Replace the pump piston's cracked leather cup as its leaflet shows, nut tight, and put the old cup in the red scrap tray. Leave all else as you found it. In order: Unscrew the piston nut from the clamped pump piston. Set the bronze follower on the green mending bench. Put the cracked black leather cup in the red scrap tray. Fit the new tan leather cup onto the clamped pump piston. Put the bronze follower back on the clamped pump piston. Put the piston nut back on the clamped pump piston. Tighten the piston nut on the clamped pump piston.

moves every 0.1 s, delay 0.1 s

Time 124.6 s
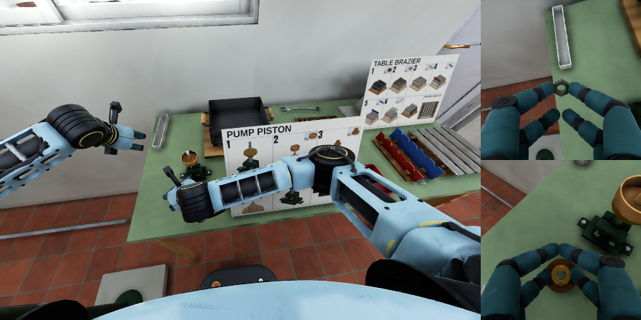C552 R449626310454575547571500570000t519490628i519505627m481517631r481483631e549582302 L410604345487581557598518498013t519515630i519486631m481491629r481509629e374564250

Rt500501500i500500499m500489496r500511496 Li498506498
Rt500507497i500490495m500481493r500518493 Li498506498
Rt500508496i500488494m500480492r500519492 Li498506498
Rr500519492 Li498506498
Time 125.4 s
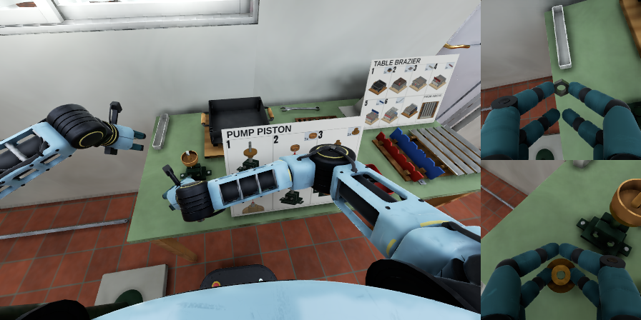C552 R449624310454575547572500570002t519489629i519507628m481517631r481483631e549581302 L410604345487581557598518498013t519515630i519486631m481491629r481509629e374564250

R502456511500513500500t500504498i500494497m500485494r500515494 Li498506498
R502447516500517500500t500509496i500487494m500480492r500520492e482482504 Li498506498
R503446523500519500500t500507497i500489495e482480504 Li498506498
R503451528500518500500m500481492e483481503 Li498506498
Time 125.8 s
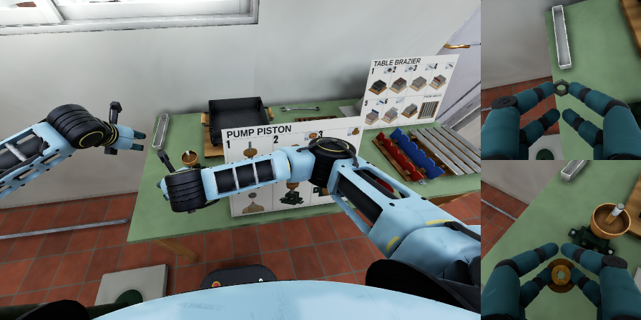C552 R450609315461575553581500559000t519492627i519505626m481516631r481484631e544576304 L410604345487581557598518498013t519515630i519486631m481491629r481509629e374564250

R504463536500514500500t500497501i500503501m500490496r500510496 Li498506498
R505474543500510500500t500494503i500509504m500496499r500504499 Li498506498
R505487546 Li498506498
R505495545t500501500i500500501m500489496r500511496 Li498506498
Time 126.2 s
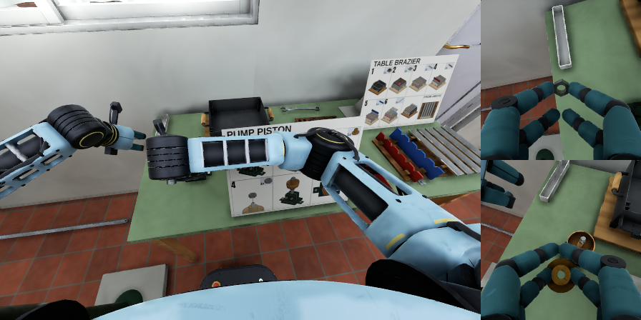C552 R451598325469576557588500547001t519489629i519507627m481517631r481483631e542572305 L410604345487581557598518498013t519515630i519486631m481491629r481509629e374564250

R504502538t500507496i500489495m500481492r500518492 Li498506498
R503506529501500500500t500508496i500487494m500480492r500520492 Li498506498
R503507518i500491495r500519492 Li498506498
R502506509t500501500i500498499m500485494r500515494 Li498506498
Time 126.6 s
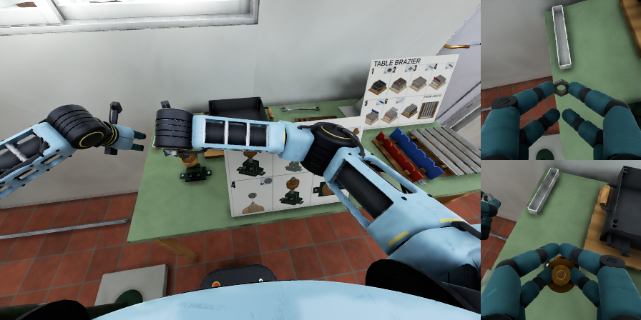C552 R452598340471576558590500545000t519492627i519504627m481517631r481484631e543570306 L410604345487581557598518498013t519515630i519486631m481491629r481509629e374564250

R502504503t500494503i500508503m500495498r500505499 Li498506498
Ri500509503m500496499r500504499 Li498506498
Rt500497502i500505502m500492498r500507498 Li498506498
Rt500505498i500494497m500485494r500515494 Li498506498
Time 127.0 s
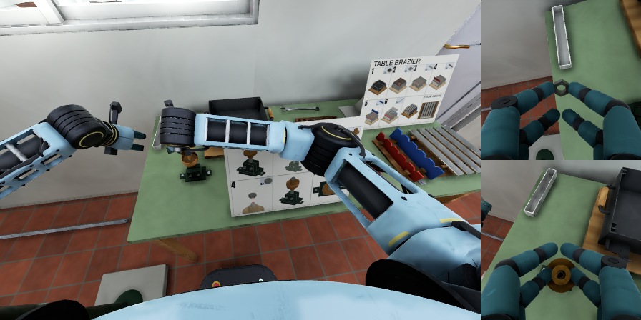C552 R452599341471576558590500545007t519487630i519510629m481518631r481483631e544570306 L410604345487581557598518498013t519515630i519486631m481491629r481509629e374564250

Rt500509496i500487494m500480491r500520491 Li498506498
Ri500489495 Li498506498
Rt500504498i500494497m500481492r500519492 Li498506498
Rt500497501i500503501m500490496r500510496 Li498506498
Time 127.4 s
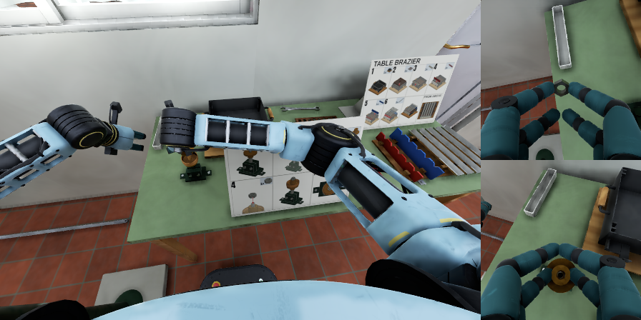C552 R452599341471576559589500545000t519492628i519504626m481516631r481483631e544570306 L410604345487581557598518498013t519515630i519486631m481491629r481509629e374564250

R500501499t500493503i500509504m500496499r500504499 Li498506498
R500503499 Li498506498
R501505498t500501500i500499500m500489496r500511496 Li498506498
R501507498t500508496i500489495m500481492r500519492 Li498506498
R501510499t500509496i500487494m500480492r500520492 Li498506498
